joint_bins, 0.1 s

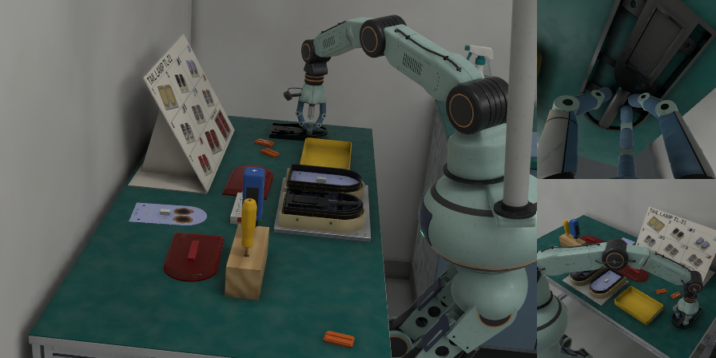R joints 54 68 45 7 63 32, 382 -559 21, 0 0 -100, 3 -100 0, 21, tips 0 -33 147, 10 6 146, -10 6 146. Torso joints 275. Base. Camera 321 1789 871, 7 -91 -40, -99 -10 6

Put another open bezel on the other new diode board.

128 128 128 128 128 128 18 128 128 128 128 128 128 128 128 128 128 128 128 128
